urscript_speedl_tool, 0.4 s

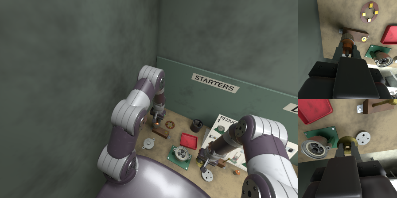R 325 809 197, 1 100 1, 87 -1 -49, 24. L 60 763 459, 0 100 0, 87 0 -49, 30. Base. Camera 927, 0 75 66, 100 0 0

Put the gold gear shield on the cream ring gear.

speedl(in_tool([-0.003, -0.200, -0.018, 0.00, 0.00, 0.00]), a=5) # right
rq_move(217) # right
speedl(in_tool([0.000, -0.001, 0.000, 0.00, 0.00, 0.00]), a=5) # left
rq_move(202) # left
set_base([0.000, 0.000, 0.000])
